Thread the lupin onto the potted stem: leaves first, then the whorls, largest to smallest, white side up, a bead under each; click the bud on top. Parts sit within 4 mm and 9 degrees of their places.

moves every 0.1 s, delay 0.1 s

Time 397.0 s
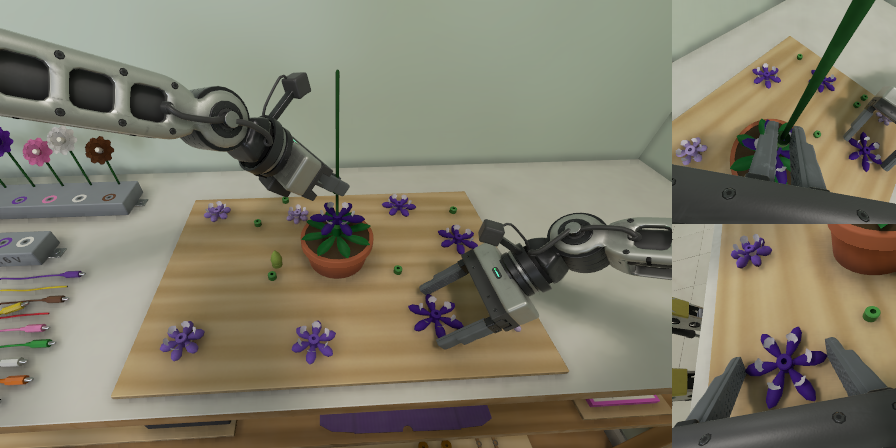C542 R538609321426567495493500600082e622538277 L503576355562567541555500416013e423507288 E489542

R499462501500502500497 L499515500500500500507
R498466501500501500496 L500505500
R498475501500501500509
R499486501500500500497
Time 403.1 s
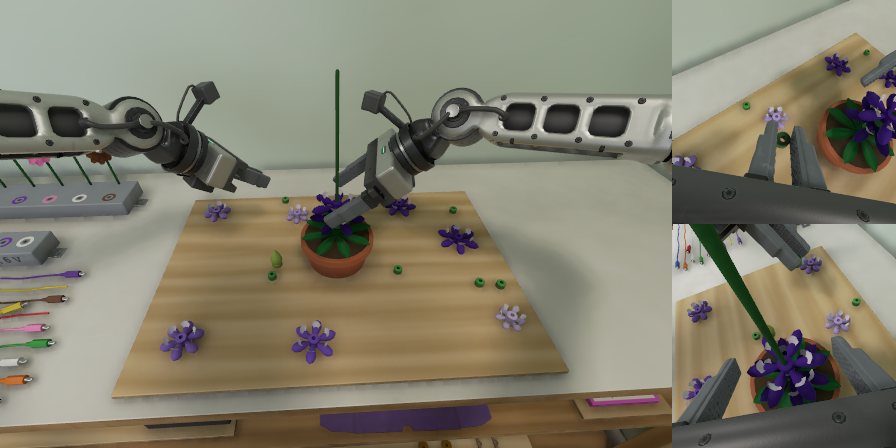C542 R500581354426567509512500599094e597531306 L470581370554567551569500427014e406518284 E489542

hold
hold
hold
R513498499 L502488498500500500507
R526496498500501500500 L505475495
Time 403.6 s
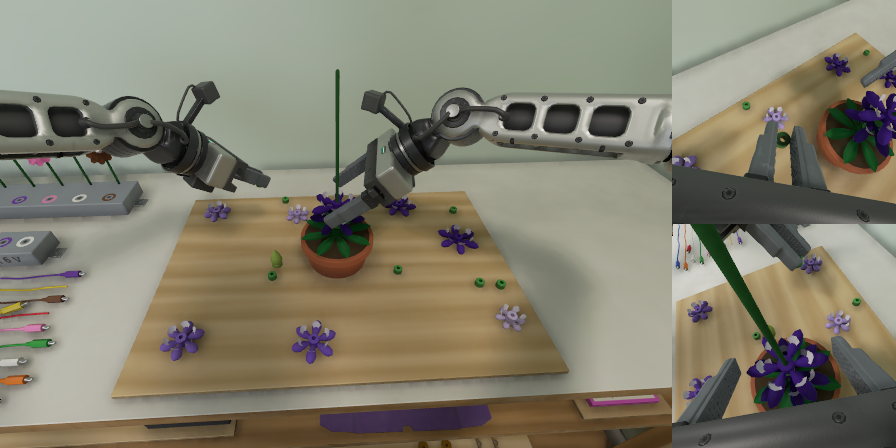C542 R502581354426567509512500599094e599531305 L470579369554567551569500427014e406517283 E489542

R532498499500507500500 L511465489e503469492
R532502502500514500500 L515461483e505463489
R532506505500517500500 L517459481e507462487
R533508506500518500500 L518459480
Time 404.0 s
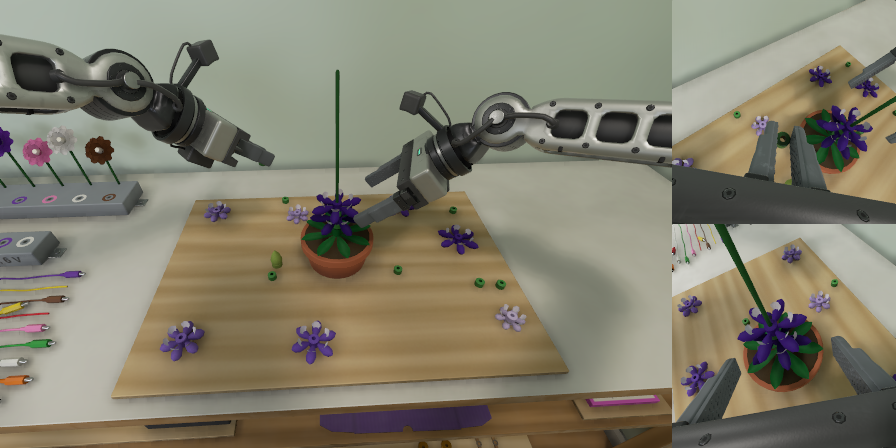C542 R516582355429567522529500596094e608530297 L476563363554567551569500427014e408502279 E489542

R532509508500518500500 L519459480
R531510508500518500500 L519459480
R531510508500517500500 L519460480
R531510508500517500500 L519460480
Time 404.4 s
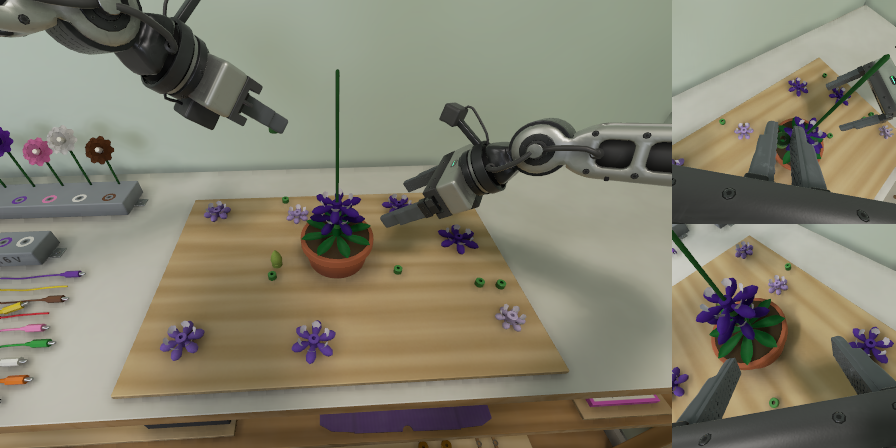C542 R528585358436567538550500586094e614530291 L483547355554567551569500427014e411491273 E489542

R531510508500518500500e510498486 L521459481
R531511507500518500500e509500487 L522461485
R532511508499518500500e508503488 L524471495
R532511508499518500500e508506488 L524482506
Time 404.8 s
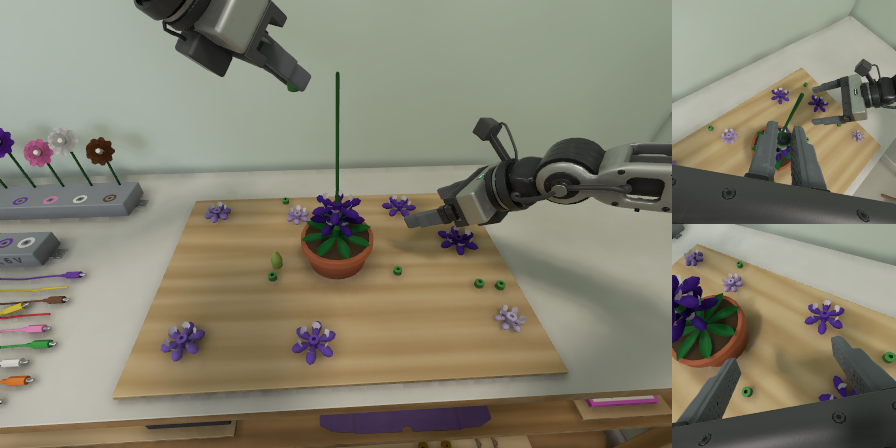C542 R542590361448567553571500570094e618530285 L492531348554567551569500427014e416481267 E489542

R532511508500518500500e506507490 L520492511
R531512508500517500500e505505492 L513497510
R527513506500514500500 L506499506
R522514505500511500500
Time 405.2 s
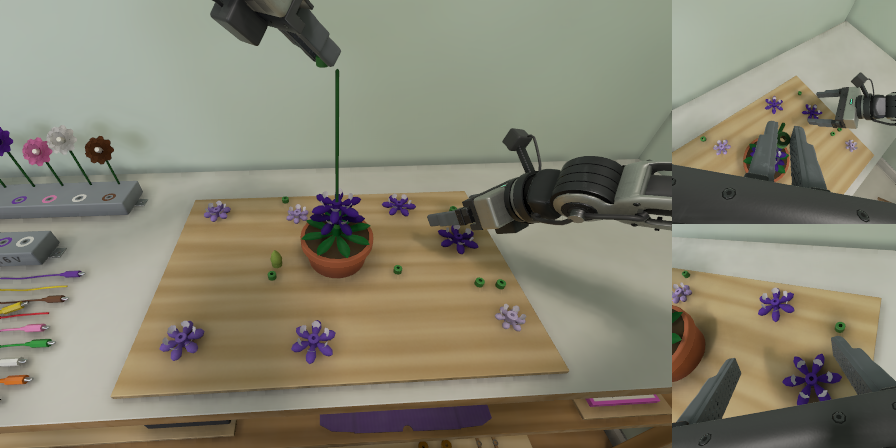C542 R555595364463567564586500550094e621532280 L500527352554567550568500427014e423480270 E489542

R514514504
R506514502
R501508500
R501503500 L500500500
